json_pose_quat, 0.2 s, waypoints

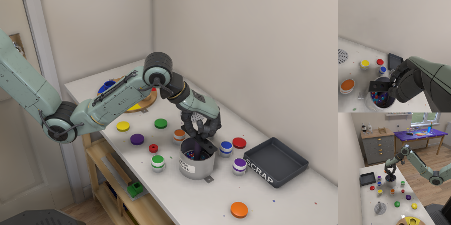R 574 -373 152, 0 0 -100, 89 -46 0, 13, tips 20 40 148, 31 73 149, 8 71 149, -14 48 78. Base. Camera 78 -927 796, 45 65 -61, 83 -56 2
{"arm": {"position": [0.574, -0.373, 0.152], "rotation": [0.001, 0.853, 0.521, -0.001], "gripper": 0.013, "thumb": [0.020, 0.040, 0.148], "index": [0.031, 0.073, 0.149], "middle": [0.008, 0.071, 0.149], "ring": [-0.014, 0.048, 0.078]}, "base": [0.000, 0.000, 0.000]}

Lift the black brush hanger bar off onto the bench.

{"arm": {"position": [0.574, -0.373, 0.179], "gripper": 0.000, "thumb": [0.021, 0.052, 0.144], "index": [0.030, 0.066, 0.148], "middle": [0.007, 0.066, 0.147], "ring": [-0.014, 0.048, 0.074]}}
